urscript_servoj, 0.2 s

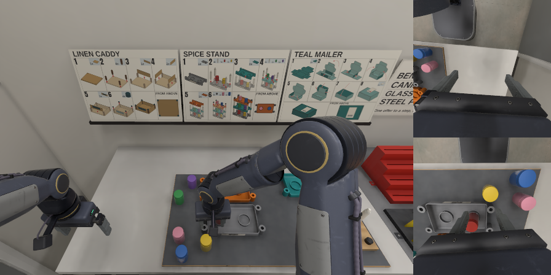R joints -30 44 0 113 -31 36 53, 369 -18 108, 0 0 -100, -8 100 0, 62. L joints -9 -1 -30 124 -25 52 -7, 298 348 217, 0 0 -100, 0 100 0, 110. Torso joints 585. Base. Head 0 41. Camera 56 1 787, 75 0 -66, 0 -100 0
servoj([-0.5184, 0.7761, 0.0069, 1.9801, -0.5392, 0.6344, 0.9191]) # right
rq_move(111) # right
servoj([-0.1557, -0.0214, -0.5272, 2.1675, -0.4325, 0.9081, -0.1174]) # left
rq_move(0) # left
set_torso([0.585])
set_base([0.000, 0.000, 0.0000])
set_head([0.0009, 0.7160])

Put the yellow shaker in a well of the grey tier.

servoj([-0.6096, 0.7976, -0.0149, 2.0338, -0.5163, 0.5801, 1.0551]) # right
set_base([0.000, 0.000, -0.0001])
set_head([-0.0019, 0.7172])
